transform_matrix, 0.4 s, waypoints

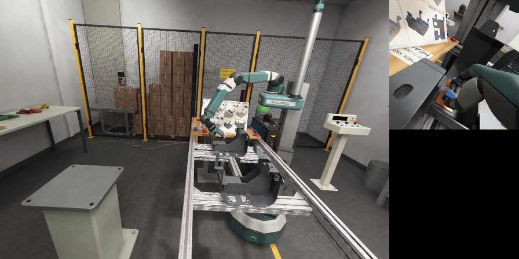R 412 226 6, 6 -26 -96, -95 -31 3, 24, tips 15 27 124, 21 66 125, 4 66 125. Base. Camera 223 1424 517, 29 -90 -34, -94 -33 5
matrix: 0.304 -0.951 0.055 0.412 -0.916 -0.307 -0.257 0.226 0.262 0.027 -0.965 0.006; gripper: 0.024; thumb: 0.015 0.027 0.124; index: 0.021 0.066 0.125; middle: 0.004 0.066 0.125
base: 0.000 0.000 0.000

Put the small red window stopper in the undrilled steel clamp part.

matrix: 0.303 -0.952 0.054 0.412 -0.917 -0.306 -0.257 0.225 0.261 0.028 -0.965 0.161
